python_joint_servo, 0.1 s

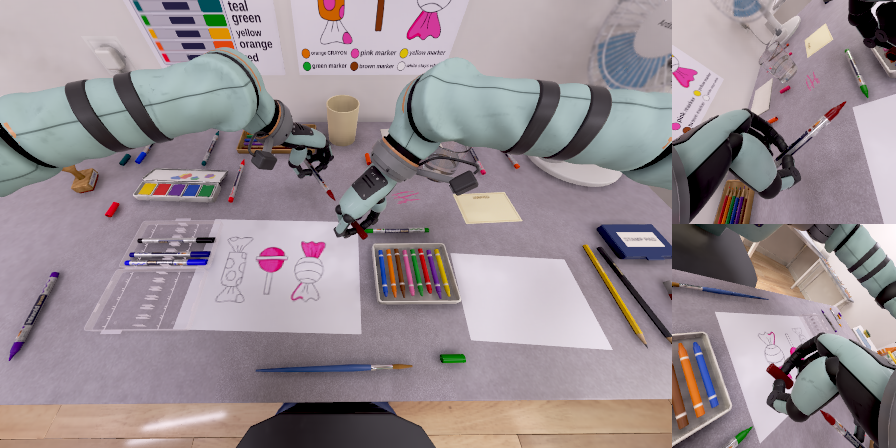R joints 110 59 -75 107 146 -75 -32, 482 -34 71, 0 0 -100, -46 89 0, 2, tips 15 29 90, 16 48 91, 5 38 52. L joints 107 58 -72 99 106 -63 27, 614 42 73, 0 0 -100, -54 84 0, 0, tips 15 -29 89, 16 -46 91, 6 -37 53. Torso joints 64. Base. Head 0 33. Camera 289 0 386, 55 0 -84, 0 -100 0
right.servo_j([1.911, 1.028, -1.301, 1.861, 2.544, -1.305, -0.553])
right.gripper.move(0.002)
right.move_thumb(0.015, 0.029, 0.090)
right.move_index(0.016, 0.048, 0.091)
right.move_middle(0.005, 0.038, 0.052)
left.servo_j([1.871, 1.015, -1.252, 1.728, 1.852, -1.101, 0.466])
left.gripper.move(0.000)
left.move_thumb(0.015, -0.029, 0.089)
left.move_index(0.016, -0.046, 0.091)
left.move_middle(0.006, -0.037, 0.053)
torso.move(0.064)
base.move(0.000, 0.000, 0.000)
head.move(-0.001, 0.576)

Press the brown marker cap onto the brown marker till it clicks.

right.servo_j([1.912, 1.028, -1.300, 1.857, 2.548, -1.308, -0.554])
right.gripper.move(0.000)
right.move_thumb(0.016, 0.034, 0.088)
right.move_index(0.017, 0.042, 0.088)
left.servo_j([1.870, 1.014, -1.251, 1.728, 1.854, -1.101, 0.464])
left.move_thumb(0.015, -0.034, 0.087)
left.move_index(0.016, -0.042, 0.088)
